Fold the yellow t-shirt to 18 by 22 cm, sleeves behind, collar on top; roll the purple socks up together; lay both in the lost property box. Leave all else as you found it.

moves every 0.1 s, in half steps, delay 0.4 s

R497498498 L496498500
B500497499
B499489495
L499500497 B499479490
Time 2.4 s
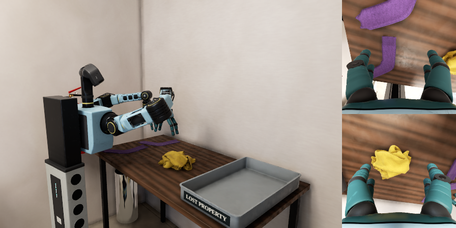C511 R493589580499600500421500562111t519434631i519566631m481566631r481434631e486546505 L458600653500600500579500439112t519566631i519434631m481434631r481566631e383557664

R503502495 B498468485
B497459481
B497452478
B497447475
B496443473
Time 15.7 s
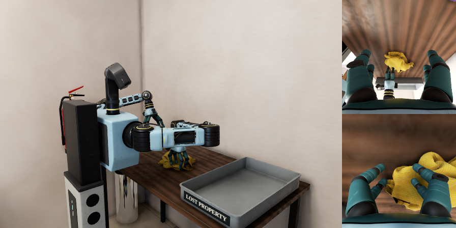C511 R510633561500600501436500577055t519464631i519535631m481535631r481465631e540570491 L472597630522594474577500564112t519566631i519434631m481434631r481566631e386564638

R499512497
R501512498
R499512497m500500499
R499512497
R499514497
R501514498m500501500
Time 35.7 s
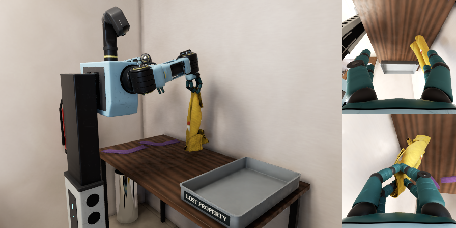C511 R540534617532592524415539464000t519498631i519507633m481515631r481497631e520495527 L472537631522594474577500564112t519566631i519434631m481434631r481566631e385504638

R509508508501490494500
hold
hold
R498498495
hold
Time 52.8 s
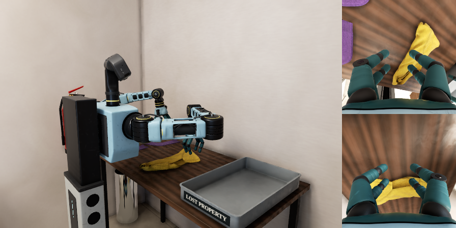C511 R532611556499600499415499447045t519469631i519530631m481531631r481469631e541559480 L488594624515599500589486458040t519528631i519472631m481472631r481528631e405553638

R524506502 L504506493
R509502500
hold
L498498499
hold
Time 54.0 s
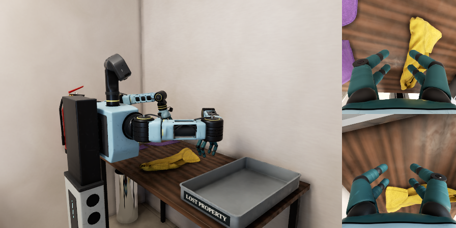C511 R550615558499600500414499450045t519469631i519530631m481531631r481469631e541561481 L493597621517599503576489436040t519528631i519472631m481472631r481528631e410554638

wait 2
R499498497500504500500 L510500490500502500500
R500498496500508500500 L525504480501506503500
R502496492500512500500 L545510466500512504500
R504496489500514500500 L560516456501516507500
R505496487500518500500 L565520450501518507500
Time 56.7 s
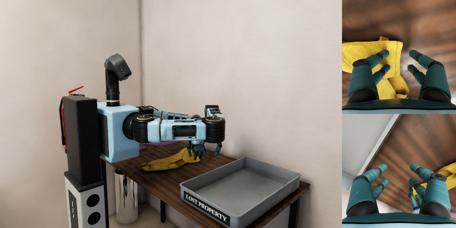C511 R553610549500600500401500517045t519469631i519530631m481531631r481469631e541559474 L538632591500600500543500410040t519528631i519472631m481472631r481528631e461568595

hold
hold
L493498501
L490498501
hold
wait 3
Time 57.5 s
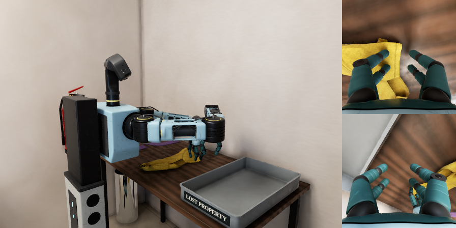C511 R553610549500600499402500518045t519469631i519530631m481531631r481469631e541559474 L538633591500600500542500409040t519528631i519472631m481472631r481528631e462569592

L496500500
L496504500
L497508498
L497510498
L498510496
L497510498
L497510498
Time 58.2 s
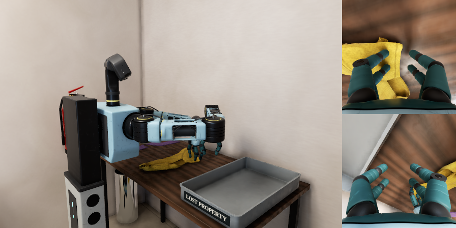C511 R553610549500600499402500518045t519469631i519530631m481531631r481469631e541559474 L538633591500600500542500409040t519528631i519472631m481472631r481528631e461569594

L497510498
L495510497
L496512495
L495512497
L497512498
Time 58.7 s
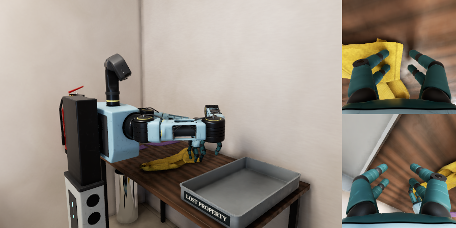C511 R553610549500600499402500518045t519469631i519530631m481531631r481469631e541559474 L538636591500600500542500409040t519528631i519472631m481472631r481528631e462570592

L496498500
hold
hold
hold
hold
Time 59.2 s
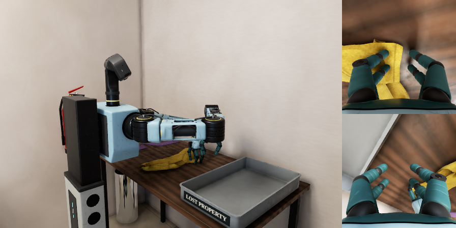C511 R553610549500600499402501518045t519469631i519530631m481531631r481469631e541559474 L538638590500600501542500409040t519528631i519472631m481472631r481528631e462571590

hold
Lt500497500i500503500m500503500r500497500
Lt500495500i500505500m500505500r500495500
hold
Lt500495500i500504500m500505500r500495500
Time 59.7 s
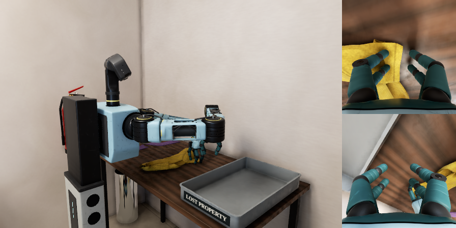C511 R553610549500600499402500518045t519469631i519530631m481531631r481469631e541559474 L538638590500600500542500409040t519528631i519472631m481471631r481528631e462571590

Lt500495500i500504500m500505500r500495500
Lt500495500i500504500r500495500
Lt500495500i500504500m500504500r500495500
Lt500495500i500504500m500504500r500495500
Lt500495500i500504500m500504500r500495500
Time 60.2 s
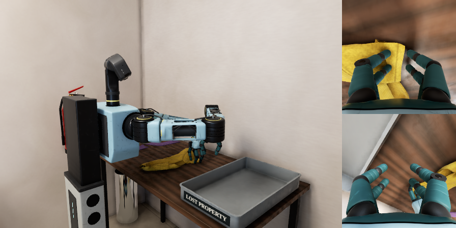C511 R553610549500600499402500518045t519469631i519530631m481531631r481469631e541559474 L538638590500600500542500409030t519522631i519476631m481476631r481523631e462571590

L496502500t500495500i500504500m500504500r500495500
Lt500495500i500499500m500504500r500495500
L496502500t500495500m500504500r500495500
L496502500t500495500m500504500r500495500
L496504500t500495500m500499500r500495500
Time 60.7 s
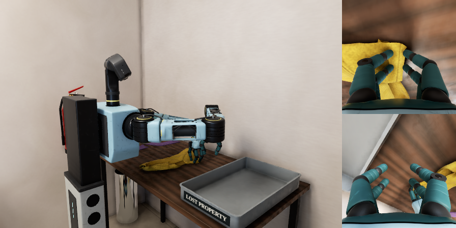C511 R553610549500600499402500518045t519469631i519530631m481531631r481469631e541559474 L538638590500600500542500409017t519515631i519481631m481481631r481516631e462571590

Lt500495500r500495500
Lt500495500r500495500
Lt500495500r500495500
Lt500495500r500495500
Lt500496500r500495500
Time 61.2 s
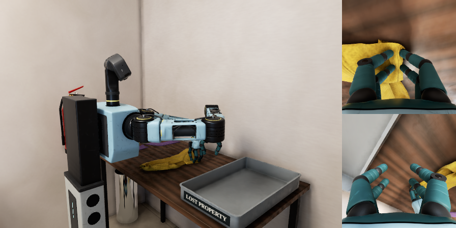C511 R553610549500600499402500518045t519469631i519530631m481531631r481469631e541559474 L538638590500600500542500409010t519508631i519481630m481483631r481509631e462571590

Lt500496498i500504499m500504499r500495497
Lt500486491i500523491m500523490r500478486
L495504502t500477483i500537479m500537478r500466472
Lt500474480i500541473m500541472r500463467
hold
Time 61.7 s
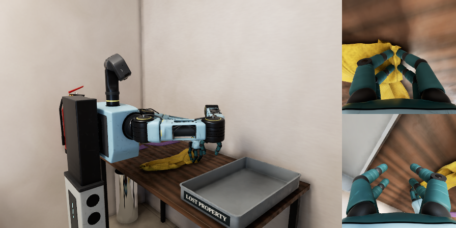C511 R553610549500600499402500518045t519469631i519530631m481531631r481469631e541559474 L538638590500600500542500409004t519501631i519481630m481482630r481503631e462571589

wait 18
L492490502
L490478506
L485460510
L480446514498500499500
L476438518
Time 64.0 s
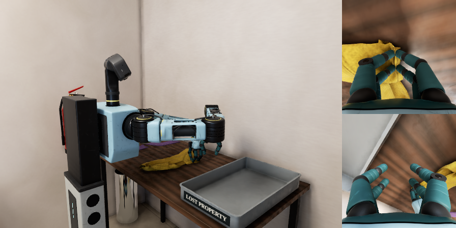C511 R553610549500600499402500518045t519469631i519530631m481531631r481469631e541559474 L538638590500600500542500409000t519499630i519484629m481485630r481501630e462571590

L473436524
L471440527500498500500
L470442529499496502500
L467444530499492502500
L466444531499492502500
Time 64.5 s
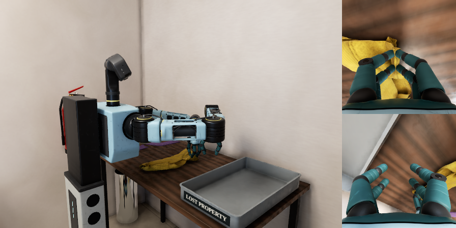C511 R553610549500600499402500518045t519469631i519530631m481531631r481469631e541559474 L536630592501600500542500409000t519499630i519485629m481485630r481501630e459567599

L464446535500492500500
L497500498500500500500r500463466
L497498501t500476482
hold
hold
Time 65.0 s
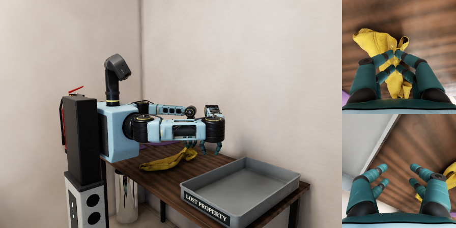C511 R553610549500600499402500518045t519469631i519530631m481531631r481469631e541559474 L530617599501600500546500411000t519498629i519484630m481485630r481501630e453561610

hold
hold
hold
Li500541472
hold
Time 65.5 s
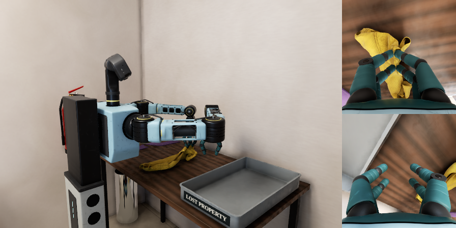C511 R553610549500600499402500518045t519469631i519530631m481531631r481469631e541559474 L530618598501600500546500411000t519498629i519484630m481485630r481501630e453561610

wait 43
L493492505t500478484i500538475m500537475r500465470
L490484510500498500500t500482489i500532482m500531482r500470478
L483474518500496500500t500485491i500528486m500527486r500474482
L478468522500496500500t500487493i500525488m500524489r500477485
L475464525500496500500t500489494i500522490m500521490r500480487
L474464526499494502500t500490495i500520491m500519492r500481489
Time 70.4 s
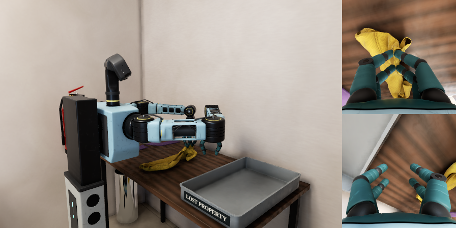C511 R553610549500600499402500518045t519469631i519530631m481531631r481469631e541559474 L530617599501600500546500411000t519498628i519483630m481485630r481501630e453561610

L472468530499494502500t500491495i500519491m500518492r500483489
L471470532499494502500i500518492m500517493r500483490
L470474533500494500500t500492496i500518493r500484491
L469480535500494500500t500493496i500517493m500516494r500485491
L468488537498494499500
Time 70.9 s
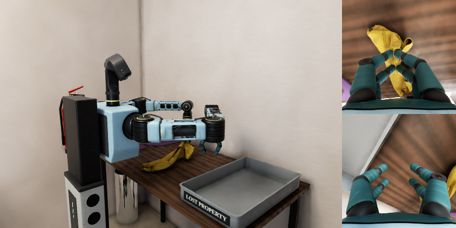C511 R553610549500600499402500518045t519469631i519530631m481531631r481469631e541559474 L525610604501600500549500413000t519497629i519483631m481485630r481501630e449558615

L467494539497492498500m500515494
L464496539495492497500i500516494r500485492
L464498539495492497500
L464500539493494496500t500493497
L466500540493494496500
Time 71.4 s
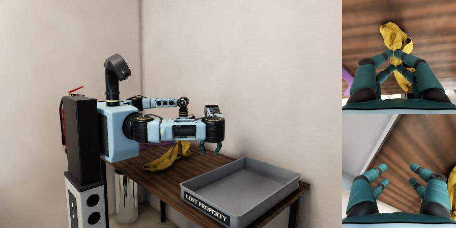C511 R553610549500600499402500518045t519469631i519530631m481531631r481469631e541559474 L519606611501600500553499415000t519497629i519482631m481485630r481501630e443556621

L466500540493494496500r500486492
L466498540495492497500
L465498538495492497500
L465498538495492497500
L465500538495494497500
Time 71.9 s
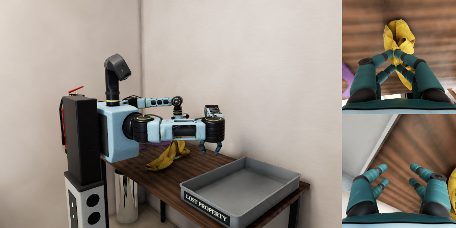C511 R553610549500600499402500518045t519469631i519530631m481531631r481469631e541559474 L512606620504600495557494418000t519497629i519482631m481485630r481501630e434557628

L467500539493494496500
L467500539493492496500
L467500539493492496500
L467504539495492497500
L467510539495492497500
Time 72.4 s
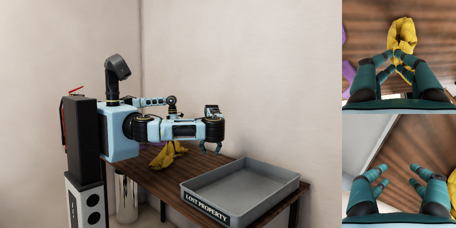C511 R553610549500600499402500518045t519469631i519530631m481531631r481469631e541559474 L505606628508599492561489422000t519497629i519482631m481485630r481501630e425558633

L468514537497492498500
L469520535498494496500
L471522534498494496500
L472526533496494495500
L475528532496494495500
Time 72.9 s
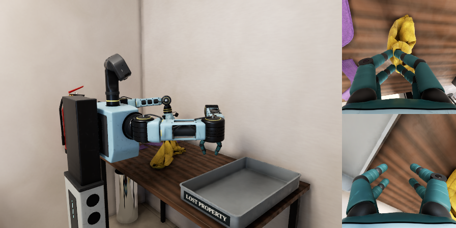C511 R553610549500600499402500518045t519469631i519530631m481531631r481469631e541559474 L498607637511599487566483427000t519497629i519482631m481485630r481501630e416560637

L475530532496494495500
L476530530498494496500
L477532528498494496500
L477534528497494498500
L478534527495494497500
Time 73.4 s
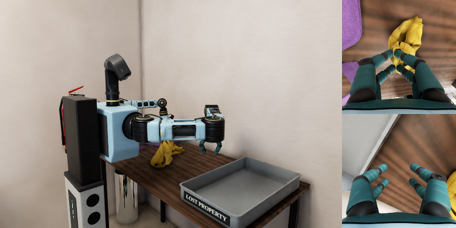C511 R553610549500600499402500518045t519469631i519530631m481531631r481469631e541559474 L492613644515598485568479430000t519497629i519482631m481485630r481501630e409563638

L481528521497494498500
L487518515499496497500
L492510507
hold
hold
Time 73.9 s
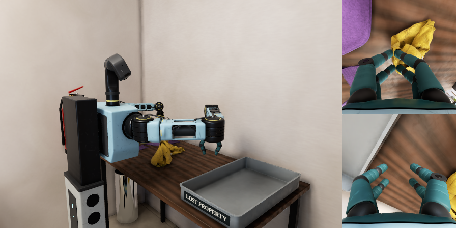C511 R553610549500600499402501518045t519469631i519530631m481531631r481469631e541559474 L487620651518597483571475434000t519497629i519482631m481485630r481501630e404566639

hold
hold
hold
L502498497
L502498497498500499500
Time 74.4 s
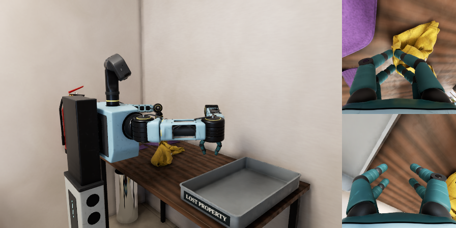C511 R553610549500600499402501518045t519469631i519530631m481531631r481469631e541559474 L486622652519597483572475435000t519497629i519482631m481485630r481501630e402567639

L502498497
hold
hold
hold
hold
